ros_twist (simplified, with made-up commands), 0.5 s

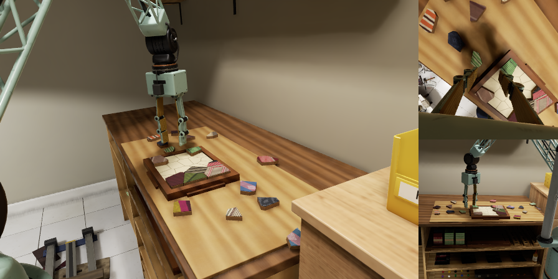R 514 597 888, 0 0 -100, 59 -81 0, 68. Base. Camera 232 -396 1230, 37 87 -33, 91 -42 -7

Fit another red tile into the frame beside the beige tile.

twist: {linear: {x: 0.000, y: 0.000, z: 0.000}, angular: {x: 0.00, y: 0.00, z: 0.00}}
gripper: {position: 0.068}
cmd_vel: {linear: {x: -0.001, y: 0.244}, angular: {z: -0.007}}
